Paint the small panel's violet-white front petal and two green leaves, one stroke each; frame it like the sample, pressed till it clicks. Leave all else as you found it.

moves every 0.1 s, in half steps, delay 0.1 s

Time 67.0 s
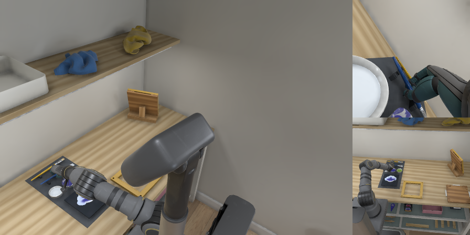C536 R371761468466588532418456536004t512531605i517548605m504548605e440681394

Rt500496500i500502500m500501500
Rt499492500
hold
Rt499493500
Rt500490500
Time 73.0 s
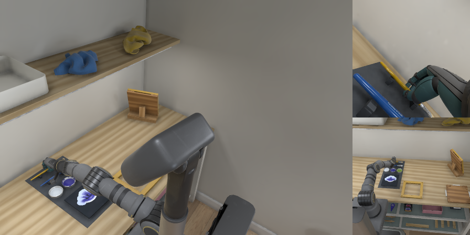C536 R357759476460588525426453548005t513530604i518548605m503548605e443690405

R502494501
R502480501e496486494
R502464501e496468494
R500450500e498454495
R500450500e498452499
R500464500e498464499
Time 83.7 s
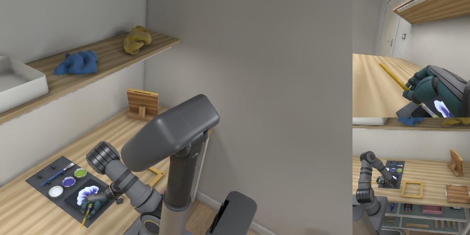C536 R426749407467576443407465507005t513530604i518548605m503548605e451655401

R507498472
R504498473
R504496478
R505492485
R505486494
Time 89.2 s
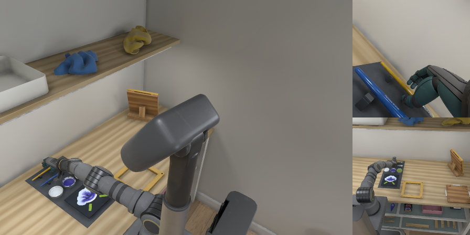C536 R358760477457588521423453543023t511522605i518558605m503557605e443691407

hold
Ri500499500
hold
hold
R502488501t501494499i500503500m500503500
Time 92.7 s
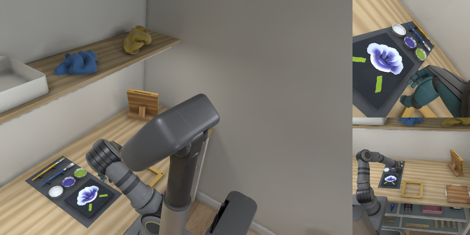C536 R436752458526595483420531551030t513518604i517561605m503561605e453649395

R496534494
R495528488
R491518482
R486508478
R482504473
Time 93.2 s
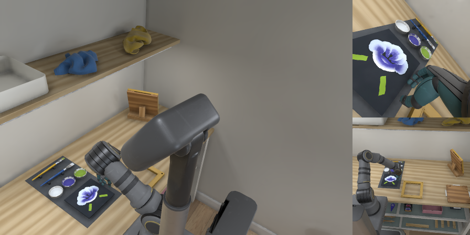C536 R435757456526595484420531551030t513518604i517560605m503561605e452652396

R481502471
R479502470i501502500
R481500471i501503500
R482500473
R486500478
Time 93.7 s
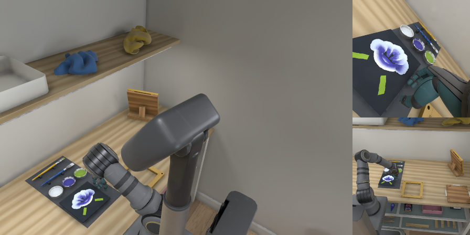C536 R432758450526595484420531551029t513518604i517560605m503561605e451650393

R488498483i501503501
R493494488
R493484492500496500500
R493474492501492498500
R487470485502478496500
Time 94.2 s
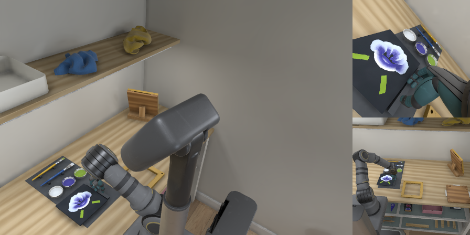C536 R429756447526595484419531550031t513518604i518563606m503561605e451649390

R477470473502464492500i500499500
R467478462503446490500
R462486455503436486500
R458492449503428486500
R457494446503426484500
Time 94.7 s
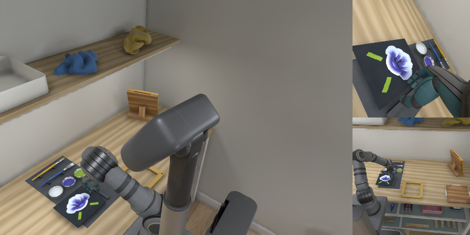C536 R424751441536593496410536523031t513518604i518562606m503561605e452646385

R457494446503426486500
R459494447503428486500
R459494447501428485500
R460494445503428484500
R460494445503426484500
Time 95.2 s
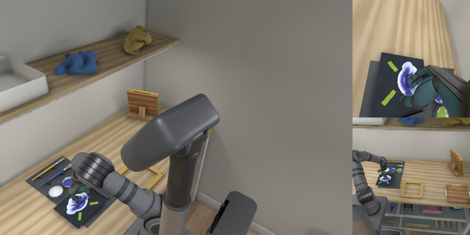C536 R416750430542589519414546476031t513518604i518562606m503561605e451647379

R462494446503426484500
R461496448503428486500
R461498448503430484500
R462508446510440480500
R464518447516452477500
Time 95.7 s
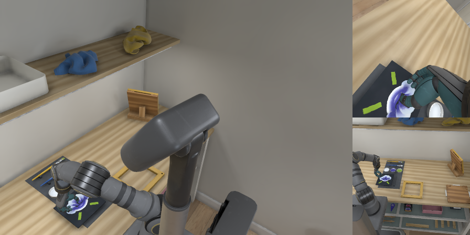C536 R408749419536583542443555439031t513518604i518562606m503561605e449649373

R468526456521470479500
R476528466519484483500
R486520482513494491500
hold
hold
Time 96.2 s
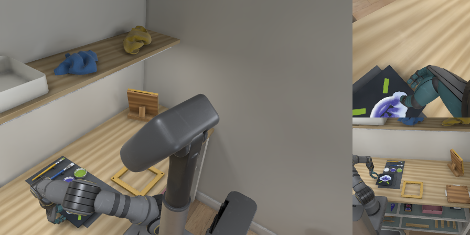C536 R402753412536572559462569438031t513518604i518562606m503561605e445657364

R502500501
hold
hold
R500504500500502500500
R500510500
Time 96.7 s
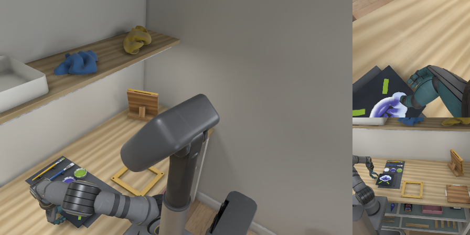C536 R402754411536572559462569439031t513518604i518562606m503561605e445658363

R500518500500504500500
R502524501
R505526504
R505522507500502500500
R507516512
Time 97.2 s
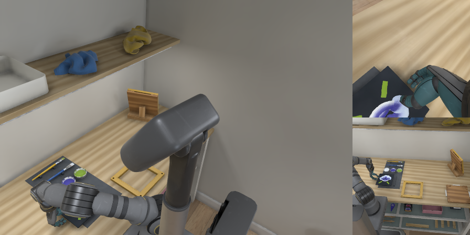C536 R403758411538572558461569439031t513518604i518562606m503561605e443660363

R508508515
R510504516
R511502514
R511502514i500499500
R509500513m501501501
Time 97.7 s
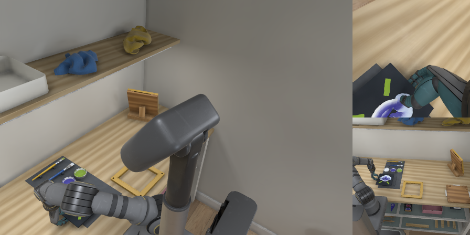C536 R404759414538572558460569440030t513518604i518562606m503560605e443661364

R507500512m501502501
R506500510
hold
Rm500502501
hold
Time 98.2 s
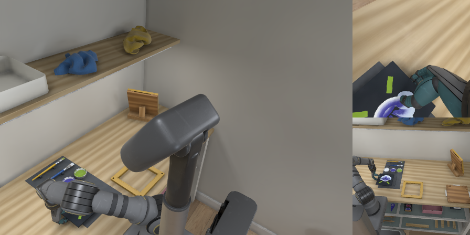C536 R405759415538572558460569440030t513518604i518561606m504560605e443660365

hold
Rt501511501i500488500m500501500
Rt501515501i500490501m500491500
Rt501514500i500490500m500487500
Ri499490499
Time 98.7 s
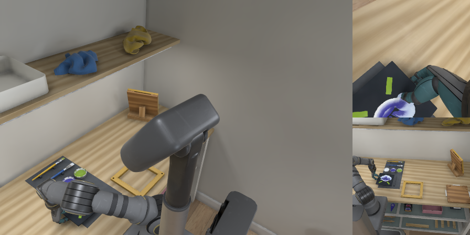C536 R405759415538572558460569440016t513527606i518553607m504557606e443660365

R501500503t501510497i499485496
Rt501514496i499485496
Rt501520493i499485495
Rt501525491
Rt501528490
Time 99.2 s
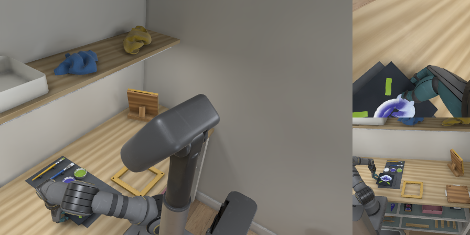C536 R405759415538572558460570440008t513527606i518548606m504548606e443660365

Rt502531487
hold
hold
R499496502500500500500
R500490500501498498500
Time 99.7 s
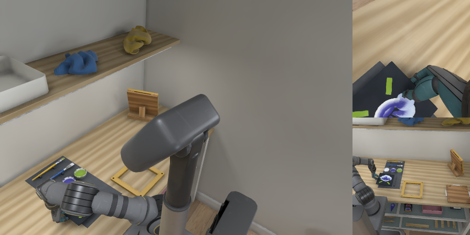C536 R405759415538571559460570441007t513529606i518550607m504548606e443661365

R498478499504498497500
R497468496504498495500
R496452494507500495500e510494469
R496438494511498492500t498501499m500496499e512498457
R498424499513500491500m500493498e514498453
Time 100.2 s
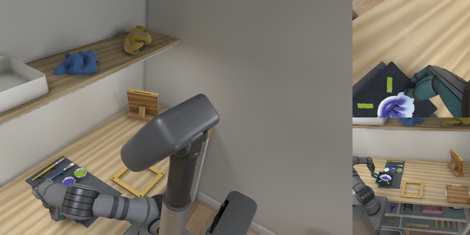C536 R405753415540567562463574444002t512535604i518550607m504550607e444660362

R501414507513498491500t498497500m500491498e514494462
R506414525513500491500t498501499m500492497e511496472
R514422545511500492500t500506498m500494498e505498489
R520440572508500493500t501513497
R527458595
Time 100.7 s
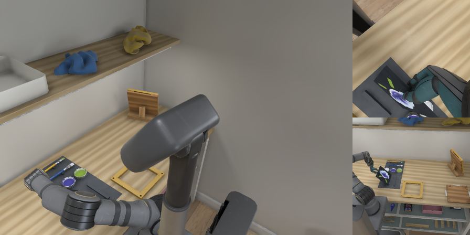C536 R406736419544559568468581451002t511526605i517541604m504542605e446659354

R533472614504500497500t502512498e484506548
R535480624t503516496e478514554
R538484628504500497500t504521494e478518563
R537484629t504525491
R537486629503500499500t505527489
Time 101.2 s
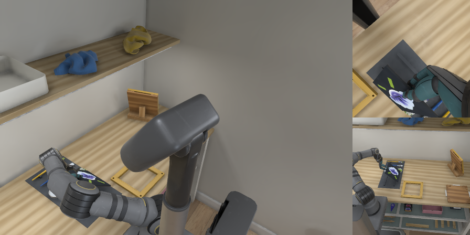C536 R412731443545556569470583452001t512530606i518543605m504544606e443660364

R536486627503500499500t505528486
R534488617
R530488603503500499500
R524490578
R515492556
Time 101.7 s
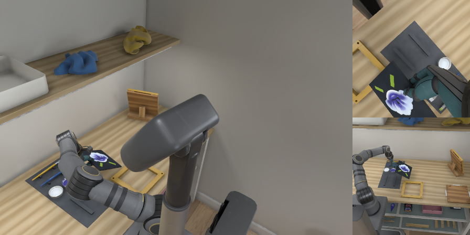C536 R419728467546555570470583453000t513534604i518548606m503546607e441664381

R509496531
hold
hold
hold
hold
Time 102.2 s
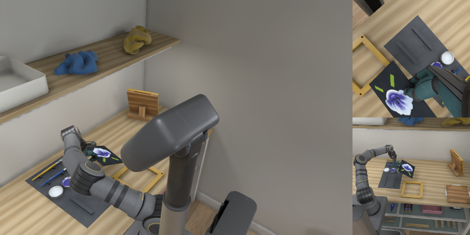C536 R420728473545555570470584454000t514534604i518548606m503546607e441665387

B498496500
B495489500
B492480500
B489471500
B485463500
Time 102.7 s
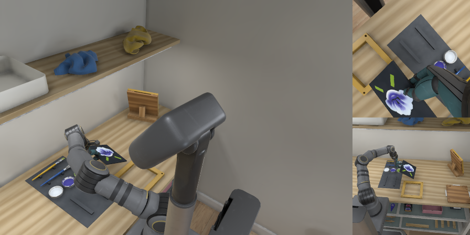C536 R425728476545555570470584454000t514534604i518548606m503546607e444665389

B482456501
B479450501
B477444500
B475440500
B474436500
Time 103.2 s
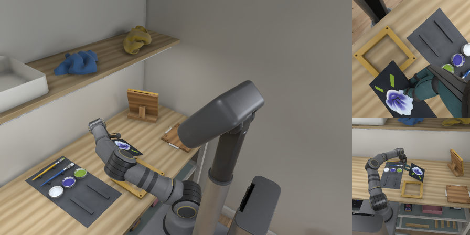C536 R446728491545555570470584454000t514534604i518548606m503546607e464665403

B473432501
B472430501
B471430501
B471430500
B472431500
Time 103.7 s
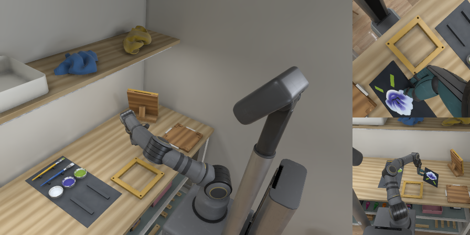C536 R476728513545555570470584454000t514534604i518548606m503546607e494665424

B473434500
B475438501
B477442501
B479448500
B481454500
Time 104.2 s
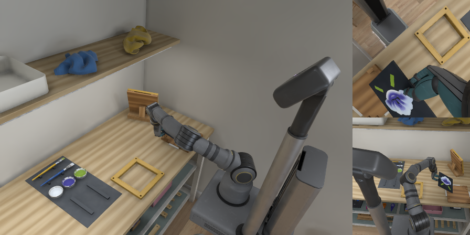C536 R504728533545555570470583454000t514534604i518548606m503546607e523665445

R498498499503500499500 B484461500
B487468501
B490477500
B494486500
B497494500
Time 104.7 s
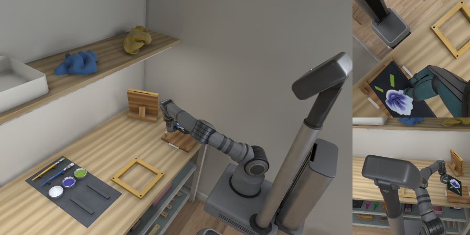C536 R519728544545554571470584454000t514534604i518548606m503546607e539665456

hold
hold
hold
hold
R505508504503498499500
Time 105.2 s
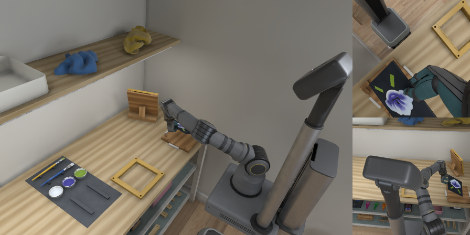C536 R519728544545554571471584454000t514534604i518548606m503546607e541665457

R509518509504498495500
R517534515508494493500
R523548522512492490500
R525558526514490489500
R525560526514490489500
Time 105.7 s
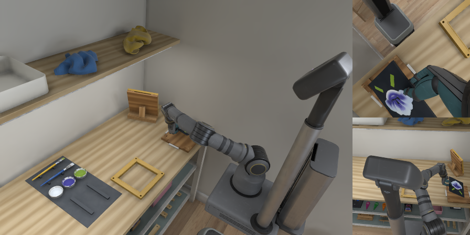C536 R522733546545549575475587458000t514534604i518548606m503546607e540668457

R523550522513492491500
R516538517510494494500
R511520510
hold
hold
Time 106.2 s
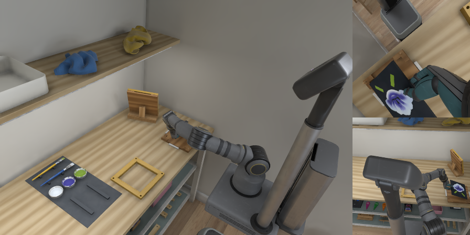C536 R525742550543541580482591463000t514534604i518548606m503546607e538674456

hold
R499504502
R499508502501502498500
R500516500
R503520499
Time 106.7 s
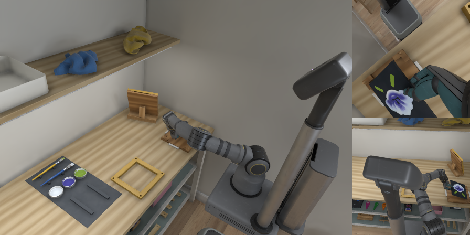C536 R525743550544541580482591463000t514534604i518548606m503546607e537675457

R505520498
R508516497
R508512497497500496500
R505508498496500494500
R501510503494500490500
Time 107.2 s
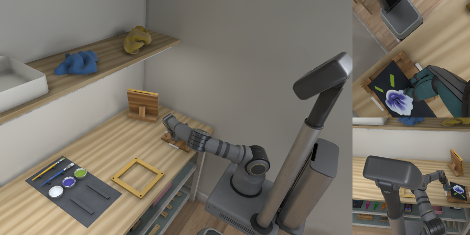C536 R527747550545541580483591463000t514534604i518548606m503546607e537677457

R498512504494502490500
R496514507494500490500
R497516510
R499518511498500495500
R500522509502500496500
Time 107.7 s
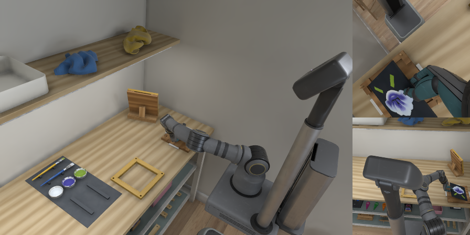C536 R526749551547541578489591459000t514535604i518548606m503546607e537681460

R501524503504500497500
R498526499505500498500
R497524496
R496518498503500499500
R498512499
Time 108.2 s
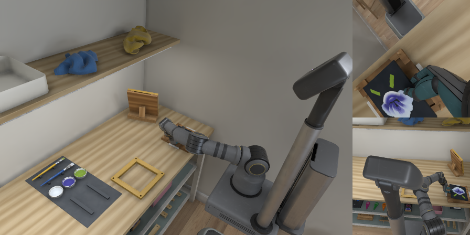C536 R526755551548538579490592462000t514535604i518548607m503547607e537685461

hold
hold
hold
R502498501496500503500t498498501i499490497m500494498
R502498501491500505500t499499500i500497499m500498499
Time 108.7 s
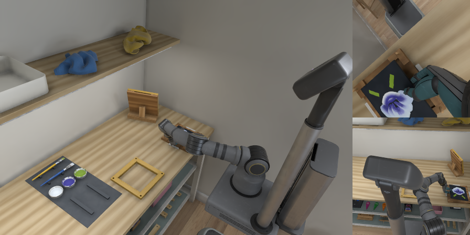C536 R526756551548538579490592462000t514535604i518549607m503547607e537686461

R503498504484500510500t500500499i500501500m500501500
R504498506477500515500t501502499i500503500m500503500
R504498506471500519500t501501499i500503500m500503500
R504496506468500520500t500499500i500503500m500503500
R504498506468500520500t500495500i500505499m500507499
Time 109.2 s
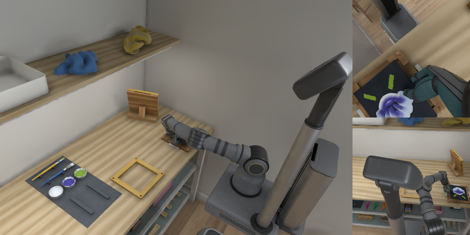C536 R526756552545552573483585449005t514533604i518551607m503549607e538682466

R505498509468500520500t499487500i499509498m500510498
R503498508469500523500t499485500i499512497m500511498
R505498509467500522500t499489500i499511498
R502498505470500521500i500508499m500504500
R503500504471500519500m500501500
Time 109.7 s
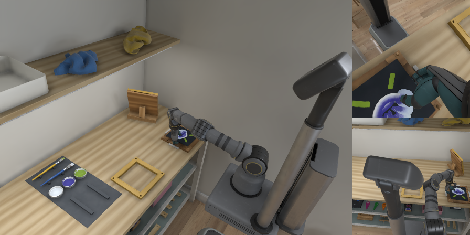C536 R526756553535573558472567432032t512519604i517565604m503561605e544678477

R500502500473500518500i500501500
R499504497474500516500i500498501
R496506494478500514500i500496501
R494504490484500510500i500495501
R493504488489500508500i500495501
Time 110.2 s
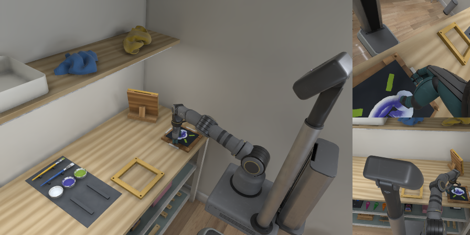C536 R526758552526586543465550421033t512517604i517565605m503562605e549679486

R493502488493500505500
R495502491i500497500
R496500494
R500500500497500501500i501500500
R503500504i500501500
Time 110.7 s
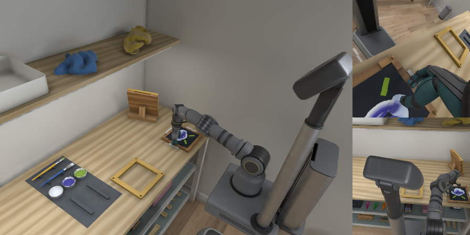C536 R524758550524589539464546419030t512517604i517560605m503561605e550679487

R505500507
R504498506
R500490500497500501500
R497484496496500505500
R496480494493500505500
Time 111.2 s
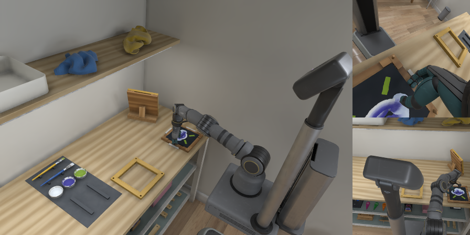C536 R525758550523590538463544418031t512517604i517561605m503561605e551679488

R496482494
R498486495495500502500
R499492497
hold
hold
